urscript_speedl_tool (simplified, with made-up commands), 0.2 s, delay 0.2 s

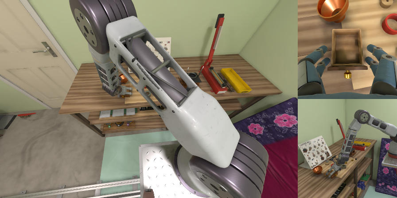R -203 628 529, 4 81 58, 100 -1 -5, 100, tips 18 -58 147, 18 58 147, -18 58 147, -18 -58 147. Base. Head -6 54. Camera 672, 0 81 58, 100 0 0

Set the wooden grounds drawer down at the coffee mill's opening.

speedl(in_tool([0.000, 0.000, 0.000, 0.00, 0.00, 0.00]), a=5)
rq_move(70)
set_thumb([0.000, 0.033, 0.000])
set_index([0.000, -0.020, 0.002])
set_middle([0.000, -0.020, 0.002])
set_ring([0.000, 0.020, 0.002])
set_base([0.000, 0.000, 0.00])
set_head([0.00, 0.00])
